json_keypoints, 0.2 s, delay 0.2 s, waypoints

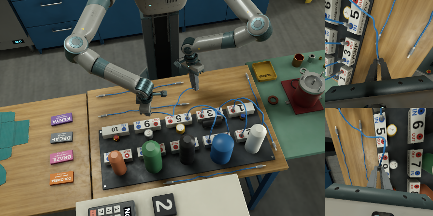R 621 -170 938, -15 1 -99, 96 -25 -14, 12. L 471 104 874, 28 8 -96, -82 -49 -29, 12. Base. Camera 1499 -174 2326, -54 5 -84, 16 99 -5
{"right": {"points": [639.1, -170.5, 1056.3, 606.2, -165.5, 939.9, 636.7, -173.6, 935.3]}, "left": {"points": [437.2, 94.0, 988.3, 458.2, 96.0, 869.1, 484.5, 111.6, 878.3]}, "base": [0.0, 0.0, 0.000]}

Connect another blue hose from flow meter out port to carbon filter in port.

{"right": {"points": [662.9, -149.9, 1064.1, 643.5, -124.3, 948.0, 662.7, -130.3, 945.3]}, "left": {"points": [432.0, 85.0, 998.0, 470.3, 72.5, 884.5, 485.5, 84.9, 890.1]}, "base": [-0.6, -0.7, 0.000]}
